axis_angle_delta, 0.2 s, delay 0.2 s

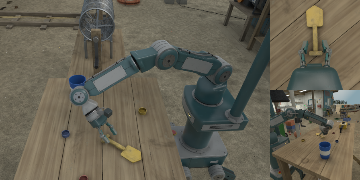R 550 300 38, -56 43 -71, 61 79 -1, 38. Base. Camera 554 857 729, -12 -77 -63, -99 10 6

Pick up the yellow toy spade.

position: -0.1 0.0 -2.0; rotation: 0.03 -0.67 0.74 0.6; gripper: 3.0
base: 0.0 0.0 0.0
